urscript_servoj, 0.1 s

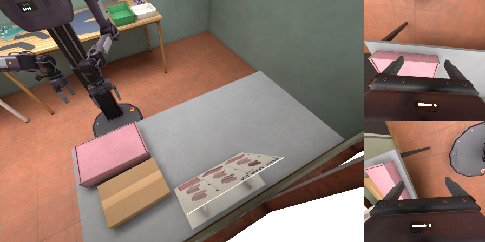R joints 31 48 -87 124 -40 -73 48, 281 -109 182, 37 -1 -93, -91 19 -37, 110. L joints 0 8 -26 101 -10 -85 36, 451 87 192, 25 0 -97, 2 100 0, 109. Torso joints 945. Base. Camera 1203 182 885, -51 24 -83, 48 88 -4
servoj([0.5406, 0.8424, -1.5255, 2.1672, -0.7009, -1.2701, 0.8364]) # right
rq_move(1) # right
servoj([-0.0059, 0.1410, -0.4459, 1.7692, -0.1805, -1.4782, 0.6265]) # left
rq_move(3) # left
set_torso([0.945])
set_base([0.000, 0.000, 0.0000])

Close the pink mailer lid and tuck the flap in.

servoj([0.5426, 0.8437, -1.5309, 2.1701, -0.6970, -1.2724, 0.8367]) # right
servoj([-0.0089, 0.1427, -0.4468, 1.7744, -0.1801, -1.4797, 0.6274]) # left
set_base([0.001, 0.000, -0.0001])
